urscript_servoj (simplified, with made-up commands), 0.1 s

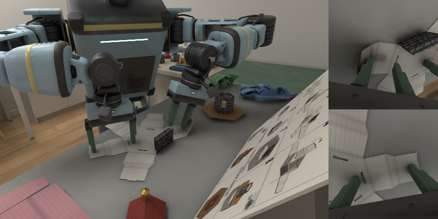R joints 120 33 -95 115 -95 87 -99, 443 -112 15, 0 -2 -100, 2 -100 2, 98. L joints 126 41 -101 119 91 -62 78, 441 85 34, 1 -34 -94, 0 -94 34, 39. Torso joints 316. Base. Camera 919 -150 337, -84 33 -44, 38 93 -1
right: servoj([2.0893, 0.5734, -1.6506, 2.0084, -1.6655, 1.5099, -1.7205])
right: rq_move(27)
left: servoj([2.2021, 0.7121, -1.7614, 2.0855, 1.5941, -1.0768, 1.3573])
left: rq_move(165)
set_torso([0.316])
set_base([0.000, 0.000, 0.0000])

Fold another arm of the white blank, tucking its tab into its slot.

right: servoj([2.0838, 0.5551, -1.6673, 1.9948, -1.6773, 1.5191, -1.7074])
right: rq_move(23)
left: servoj([2.1615, 0.7559, -1.7422, 2.0934, 1.5967, -1.0107, 1.3132])
